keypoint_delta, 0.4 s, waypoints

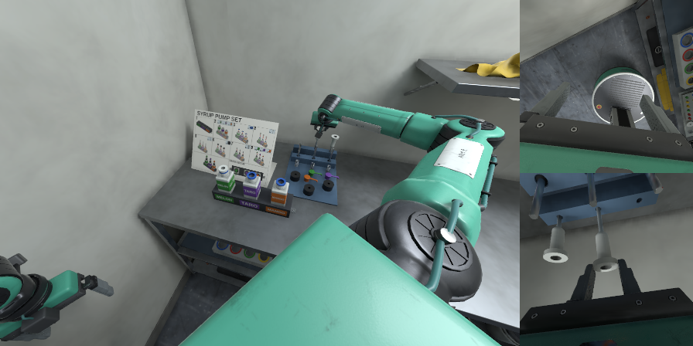R 302 440 772, 17 77 62, -96 -1 27, 36. L -423 512 65, 0 100 0, 77 0 64, 110. Base. Head -40 44. Camera 631, 0 70 72, 100 0 0

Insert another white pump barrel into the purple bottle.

R473447475493499503503500499 L500500500 B500500500
